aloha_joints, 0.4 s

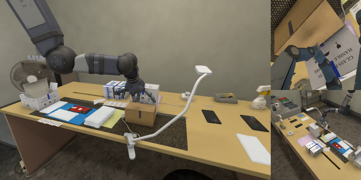R joints 60 12 82 -65 -64 6, 340 -254 147, 47 -1 -88, 88 0 47, 0, tips 0 -4 144, 90 0 145, 0 5 145, -90 0 145. Torso joints 486. Base. Camera -277 -440 445, 89 29 -36, 31 -95 0
[1.048, 0.202, 1.436, -1.131, -1.109, 0.099, 0.00, 0.000, -0.004, 0.144, 0.090, 0.000, 0.145, 0.000, 0.005, 0.145, -0.090, 0.000, 0.145, 0.486, 0.000, 0.000, 0.000]

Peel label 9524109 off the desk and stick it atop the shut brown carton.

[0.951, 0.275, 1.278, -0.881, -1.195, -0.073, 0.00, 0.000, 0.019, 0.126, 0.091, 0.000, 0.145, 0.000, -0.033, 0.110, -0.090, 0.000, 0.145, 0.486, 0.000, 0.000, 0.000]
